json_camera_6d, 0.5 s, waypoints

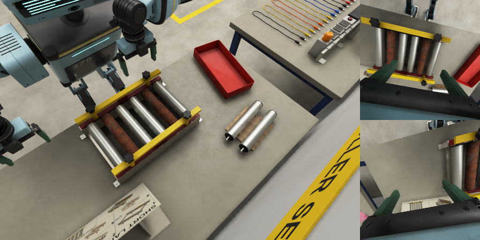R -479 95 679, -3 49 87, 75 -57 34, 110. L -145 -201 776, -3 49 87, 76 -55 33, 110. Base. Camera 1716, 3 -49 -87
{"right": {"position": [-0.479, 0.095, 0.679], "rotation": [-0.663, -0.663, 0.348, 0.748, -0.568, 0.342], "gripper": 0.110}, "left": {"position": [-0.145, -0.201, 0.776], "rotation": [-0.645, -0.676, 0.356, 0.764, -0.553, 0.333], "gripper": 0.110}, "base": [0.000, 0.000, 0.000]}

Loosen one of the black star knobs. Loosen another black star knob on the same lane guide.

{"right": {"position": [-0.479, 0.095, 0.679], "rotation": [-0.663, -0.663, 0.348, 0.748, -0.568, 0.342], "gripper": 0.110}, "left": {"position": [-0.153, -0.225, 0.928], "rotation": [-0.249, -0.850, 0.464, 0.968, -0.206, 0.143], "gripper": 0.070}, "base": [0.000, 0.000, 0.000]}
